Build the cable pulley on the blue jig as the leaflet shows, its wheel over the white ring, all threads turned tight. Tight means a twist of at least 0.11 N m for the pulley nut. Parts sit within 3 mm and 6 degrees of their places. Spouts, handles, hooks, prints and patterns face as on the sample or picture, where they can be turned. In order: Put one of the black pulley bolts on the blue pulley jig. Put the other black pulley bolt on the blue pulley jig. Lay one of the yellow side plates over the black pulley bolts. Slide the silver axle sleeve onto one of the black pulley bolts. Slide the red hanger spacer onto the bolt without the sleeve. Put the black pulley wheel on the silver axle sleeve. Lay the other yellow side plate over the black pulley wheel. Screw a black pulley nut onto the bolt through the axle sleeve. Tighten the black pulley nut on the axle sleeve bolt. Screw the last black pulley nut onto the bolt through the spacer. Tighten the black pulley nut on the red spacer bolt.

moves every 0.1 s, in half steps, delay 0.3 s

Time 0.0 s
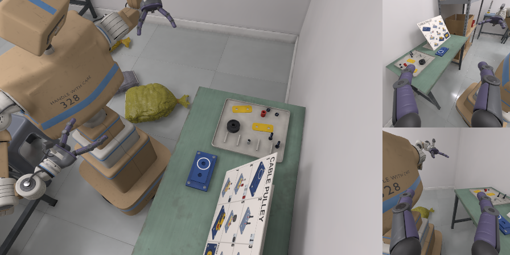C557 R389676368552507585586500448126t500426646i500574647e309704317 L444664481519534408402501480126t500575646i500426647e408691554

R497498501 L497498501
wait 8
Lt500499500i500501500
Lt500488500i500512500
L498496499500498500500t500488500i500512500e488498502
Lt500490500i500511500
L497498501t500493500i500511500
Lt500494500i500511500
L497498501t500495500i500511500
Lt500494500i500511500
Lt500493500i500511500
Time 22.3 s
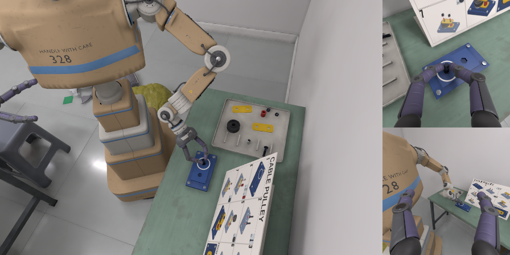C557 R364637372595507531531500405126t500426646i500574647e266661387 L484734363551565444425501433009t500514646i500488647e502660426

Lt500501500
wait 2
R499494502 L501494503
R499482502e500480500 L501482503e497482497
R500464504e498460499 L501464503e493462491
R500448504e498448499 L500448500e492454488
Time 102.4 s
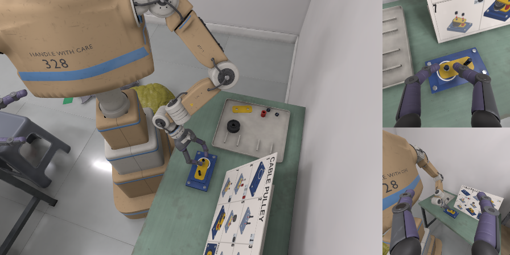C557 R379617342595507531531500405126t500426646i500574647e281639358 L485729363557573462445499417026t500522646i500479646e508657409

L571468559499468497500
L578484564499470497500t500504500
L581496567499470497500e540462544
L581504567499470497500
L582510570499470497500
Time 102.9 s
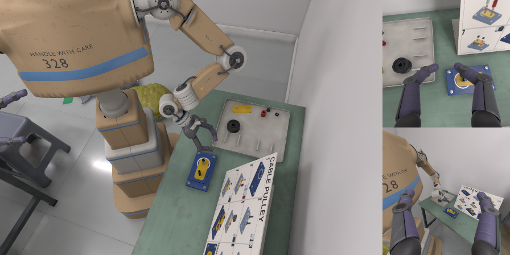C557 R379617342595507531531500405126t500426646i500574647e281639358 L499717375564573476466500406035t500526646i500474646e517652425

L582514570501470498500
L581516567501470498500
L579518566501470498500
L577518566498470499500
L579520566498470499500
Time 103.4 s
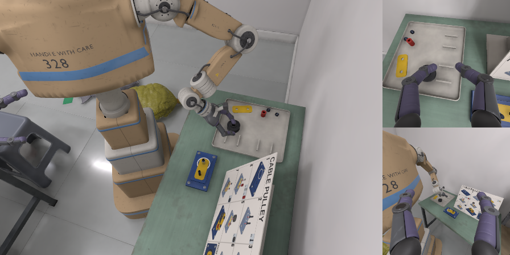C557 R379617342595507531531500405126t500426646i500574647e281640358 L520720393569572494492500400037t500527646i500473646e524643437

L579520566499470497500
L575522560501472498500
L568524556501472498500
L555526546501474498500e454534533
L534526529501480498500e474524507
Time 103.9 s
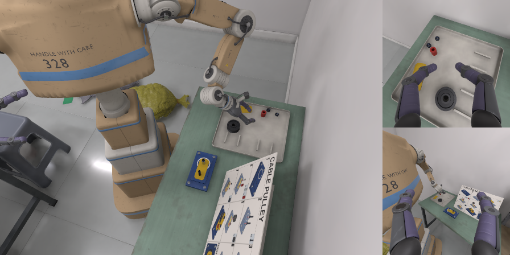C557 R379617342595507531531500405126t500426646i500574647e281639358 L541725411569571513519500402037t500527646i500473646e518644455

L516520513501486498500
L505510504
hold
hold
hold
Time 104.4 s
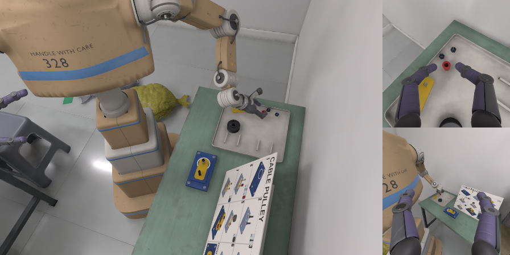C557 R379617342595507531531500405126t500426646i500574647e281639358 L552732419566570526537500407037t500527646i500473646e511650458

hold
hold
hold
L498498499
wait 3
L499496502
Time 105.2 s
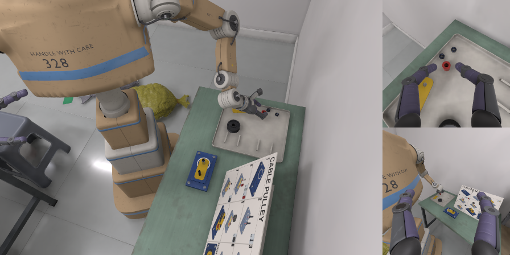C557 R379617342595507531531500405126t500426646i500574647e281639358 L552732419566570526537500407037t500527646i500473646e511650458

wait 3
L505508504
L510518506
L512524507
L510526506t500495500i500504500
L507524505
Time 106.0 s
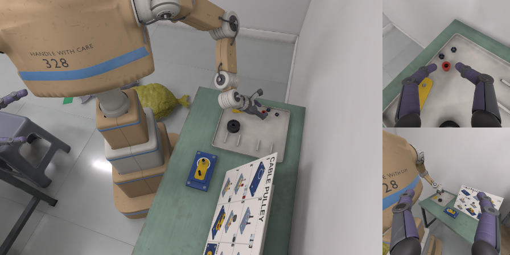C557 R379617342595507531531500405126t500426646i500574647e281639358 L553734419566570526537500407037t500527646i500473646e510651458

L503520503t500495500i500504500
L501512503t500495500i500504500
L499502502497500501500t500495500i500504500
L497498501t500495500i500504500
Lt500495500i500504500
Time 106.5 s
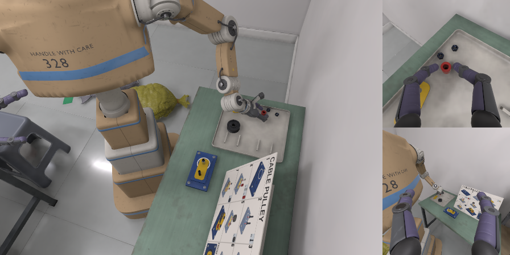C557 R379617342595507531531500405126t500426646i500574647e281639358 L555740420566570526537500407026t500520646i500478646e509653455

Lt500495500i500504500
Lt500498499i500503499
Lt500495498i500508497
Lt500492496i500513495
hold
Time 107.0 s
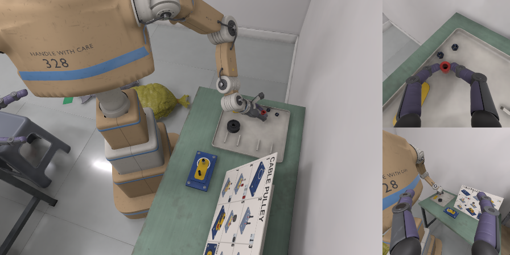C557 R379617342595507531531500405126t500426646i500574647e281639358 L555740420566571525537499407019t500516647i500481647e509653456

Lt500491497i500513496
hold
L499496502
L496484499
L490472492502502501500
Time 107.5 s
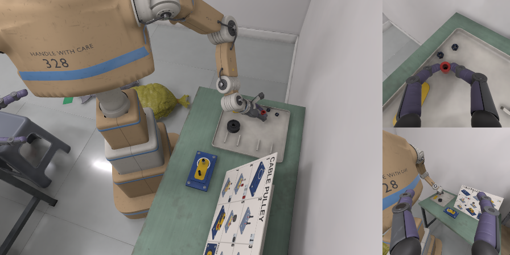C557 R379617342595507531531500405126t500426646i500574647e281639358 L555740420566571525537499407016t500515646i500482646e509653456

L472464478502504501500
L454464460501508498500
L433468441501514498500
L424476433500520500500
L417480428500522500500
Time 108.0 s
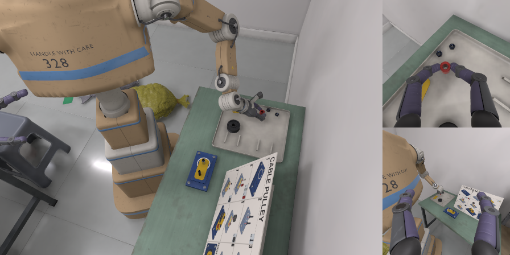C557 R379617342595507531531500405126t500426646i500574647e281639358 L549734415566571524534500406016t500515646i500482646e512651455

L417482428500520500500
L417482428500520500500
L414482424499522502500
L416482425499522502500
L418484426500520500500
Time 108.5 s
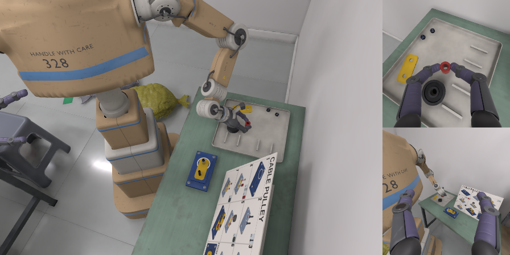C557 R379617342595507531531500405126t500426646i500574647e281639358 L529729396570570511516500401016t500515646i500482646e516652440

L417484428500520500500
L417484428500520500500
L415482427499522502500
L418482426499522502500
L418482426500522500500
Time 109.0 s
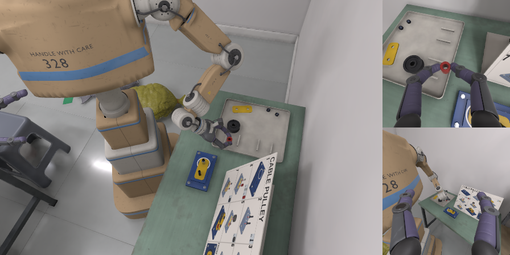C557 R379617342595507531531500405126t500426646i500574647e281639358 L507725376571570498497500400016t500515646i500482646e509659423

L417484428500522500500
L425488435499522502500
L436494444499520502500
L457506463500516500500
L474514479500514500500
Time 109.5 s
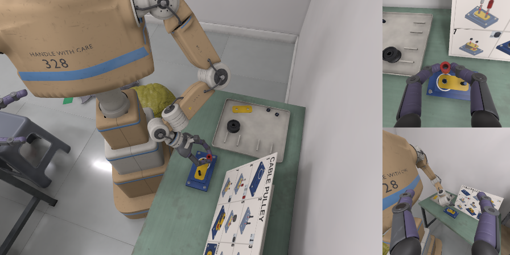C557 R379617342595507531531500405126t500426646i500574647e281639358 L486721356569571484477500403016t500515646i500482646e496664407

L490512492
hold
hold
hold
hold
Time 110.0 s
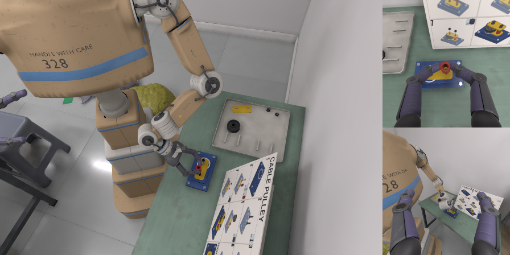C557 R379617342595507531531500405126t500426646i500574647e281639358 L480724349567571478468500405016t500515646i500482646e492664402

hold
L502498505
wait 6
L502500501
L502502501499500502500
L502504501497500503500
L503504503
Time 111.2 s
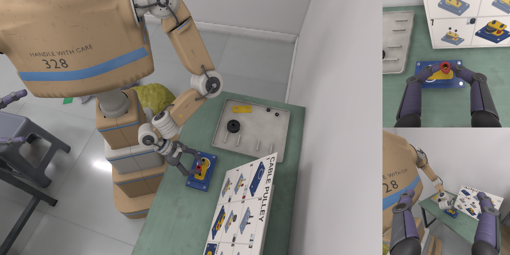C557 R379617342595507531531500405126t500426646i500574647e281639358 L480724350567571478468500405016t500515646i500482646e492664402

L503504503499500502500
L502506501
L502506501
hold
L501502503
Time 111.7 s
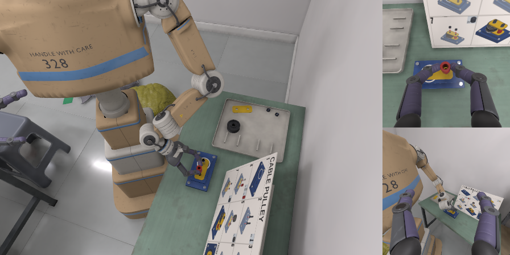C557 R379617342595507531531500405126t500426646i500574647e281639358 L480725350566572477468499405016t500515646i500482646e493664403

L501504503
L501506503
L501506503
L499508502
L499508502
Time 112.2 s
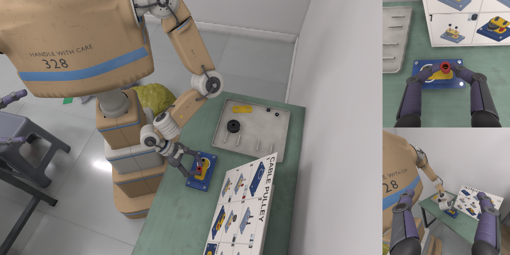C557 R379617342595507531531500405126t500426646i500574647e281639358 L480727350566572477468499405016t500515646i500482646e492664402

L501508503
L502508501
L502508501
L501508503
L499508502
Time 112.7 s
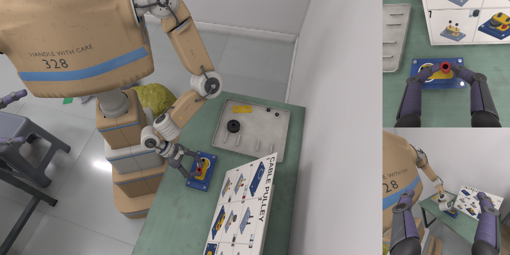C557 R379617342595507531531500405126t500426646i500574647e281639358 L480730350566572477468499405016t500515646i500482646e492664402

L499508502
L501508503
L501510503
L501510503
L501508503
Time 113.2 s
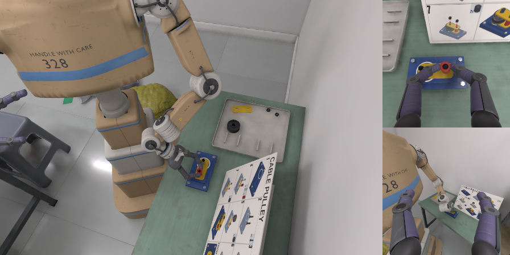C557 R379617342595507531531500405126t500426646i500574647e281639358 L480732350566572477468499405016t500515646i500482646e491664401

L501506503t500495498i500506498
L501504503t500499500i500501500
L501502503t500502500i500498500
Lt500504500i500496500
Lt500510500i500492500
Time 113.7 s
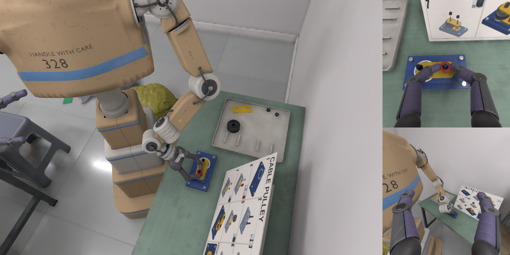C557 R379617342595507531531500405126t500426646i500574647e281639358 L480735350566572477468499405017t500515646i500482646e490664400

Lt500509500
Lt500505499i500497500
hold
L501490503i500501500
L503474503503500499500
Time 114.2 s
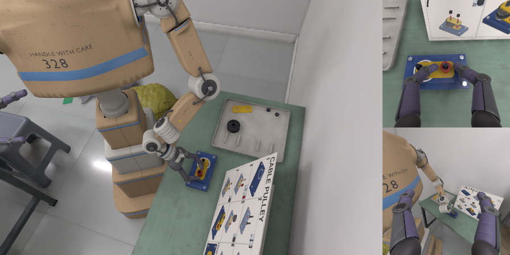C557 R379617342595507531531500405126t500426646i500574647e281639358 L480735350566572477468499405035t500526646i500474646e490664400

L508456512
L516444526
L526446543500498500500
L539456563e553488545
L548470578500496500500t500513500i500487500
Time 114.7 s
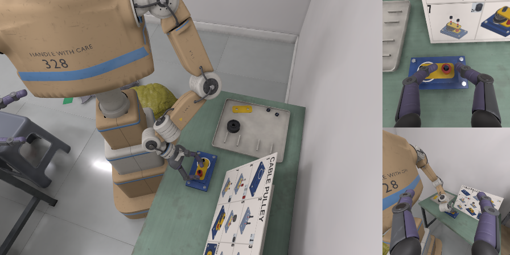C557 R379617342595507531531500405126t500426646i500574647e281639358 L481729351566572478468500405034t500526645i500475646e494664404

L554486586t500520500i500480500
L557498590501496498500
L556508592501496498500t500509500
L554512591
L554516591500496500500
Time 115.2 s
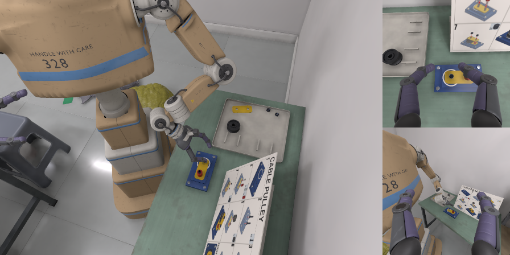C557 R379617342595507531531500405126t500426646i500574647e281639358 L492721369566572479470500405063t500541646i500461647e509659418

L554516591
L556518592500496500500
L552520584
L549524571502496501500
L540528555502496501500
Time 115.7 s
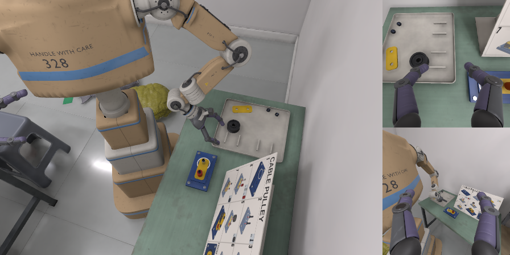C557 R379617342595507531531500405126t500426646i500574647e281639358 L505725393567572480472499404074t500546646i500455646e521648426

L530528534500496500500
L517522518
L506510507
hold
hold
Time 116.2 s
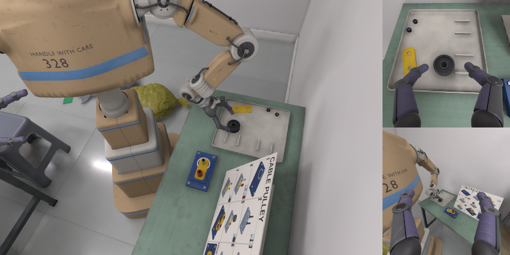C557 R379617342595507531531500405126t500426646i500574647e281639358 L516732407567572482474499403074t500546646i500455646e523644423

hold
hold
hold
L497498501
hold
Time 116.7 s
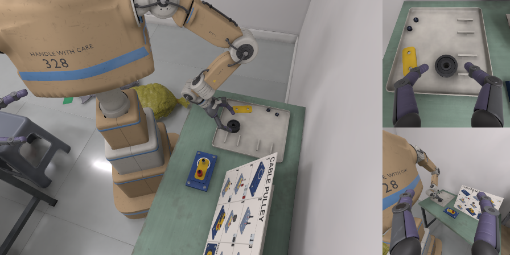C557 R379617342595507531531500405126t500426646i500574647e281639358 L516733407567572482475499403074t500546646i500455646e523644423

hold
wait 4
L504508500
L511518500
L513524499503500499500
L512526498t500494500i500505500
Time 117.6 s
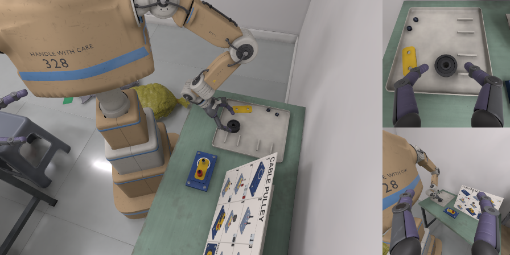C557 R379617342595507531531500405126t500426646i500574647e281639358 L516734407567572482475499403074t500546646i500455646e522645422

L506526500500498500500
L502522501t500495500i500505500
L501512503t500495500i500505500
Lt500495500i500505500
Lt500495500i500505500
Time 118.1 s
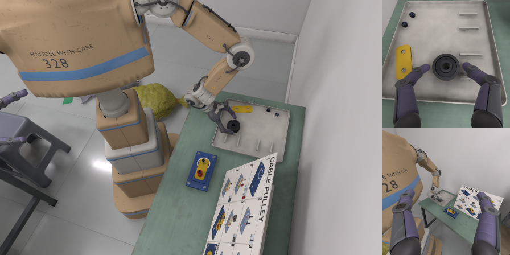C557 R379617342595507531531500405126t500426646i500574647e281639358 L519741406567572483475500403064t500540646i500459646e520647417

Lt500495500i500505500
Lt500501500i500501500
Lt500496499i500507499
Lt500490498i500515497
Lt500486497i500521495
Li500519496
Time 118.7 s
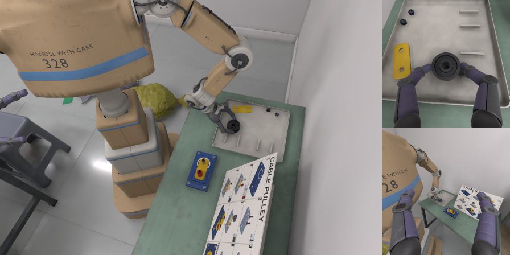C557 R379617342595507531531500405126t500426646i500574647e281639358 L519741406567572483476500403056t500536646i500464647e519648417

Lt500485497i500520496
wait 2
L498484499
L495470496500502500500
L485458483500508500500
L473452470500514500500
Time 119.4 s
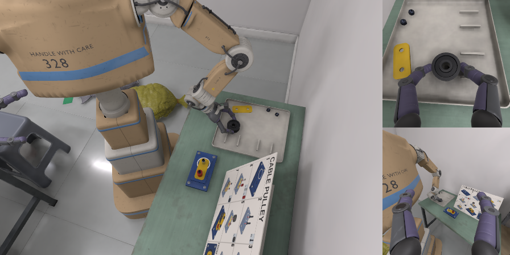C557 R379617342595507531531500405126t500426646i500574647e281639358 L519741406567572483476500403052t500534646i500466646e520647417

L460454454500522500500
L449458440498528499500e498500484
L442468431498532499500e489506470
L439474428500532500500e484512465
L439478428500532500500
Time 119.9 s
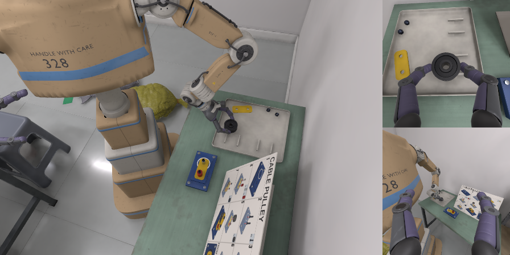C557 R379617342595507531531500405126t500426646i500574647e281639358 L513731398564572476464501407052t500534646i500465646e522645420

L439478428498532499500
L439480428498532499500
L442482431500532500500
L447486438500532500500
L454492447499532502500
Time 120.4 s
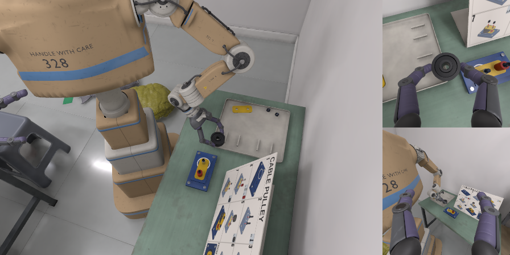C557 R379617342595507531531500405126t500426646i500574647e281639358 L497725378555572458439500421052t500534646i500465646e517648411

L467504463499526502500
L481512477500518500500
L491510490500510500500
L499502497
hold
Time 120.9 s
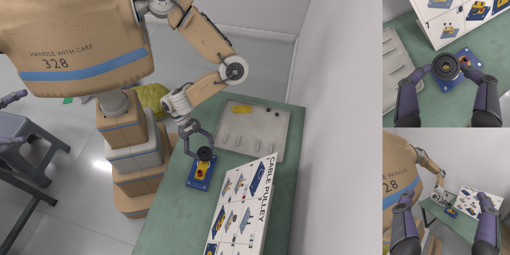C557 R379617342595507531531500405126t500426646i500574647e281639358 L485724364542572445420500440052t500534646i500465646e512647397

hold
hold
hold
hold
L501496503
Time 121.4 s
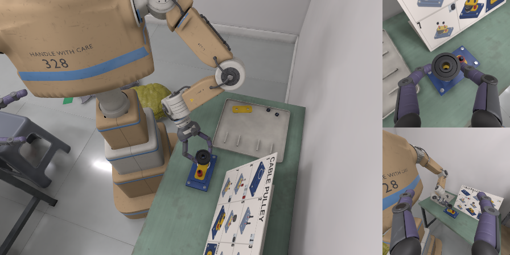C557 R379617342595507531531500405126t500426646i500574647e280639358 L484725363540572444419500442052t500534646i500465646e511646395

hold
L501498503
hold
hold
hold
hold
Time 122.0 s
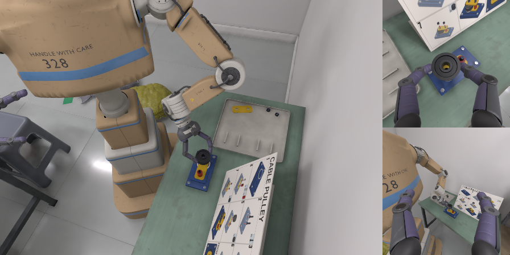C557 R379617342595507531531500405126t500426646i500574647e281639358 L485725363540572444419500442052t500534646i500465646e511646395

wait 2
L499502504
L499504504498500499500
L499504502
L499504502
L499504502
L499504502
L499504502
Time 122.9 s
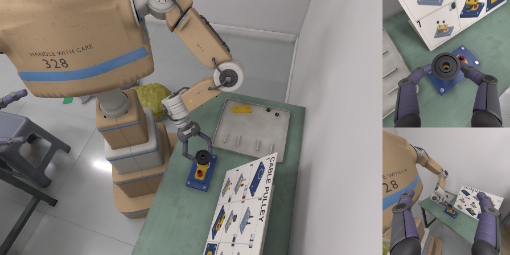C557 R379617342595507531531500405126t500426646i500574647e281639358 L484726363540572443419500442052t500534646i500465646e509646393

L499504502
L499502502
L501504503
L501506503
L501508503
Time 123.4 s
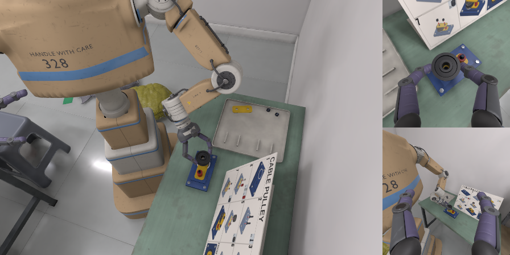C557 R379617342595507531531500405126t500426646i500574647e281639358 L484728363540572443419500442052t500534646i500465646e508646392

L499508502
L499508502
L499508502
L501508503
L502508501
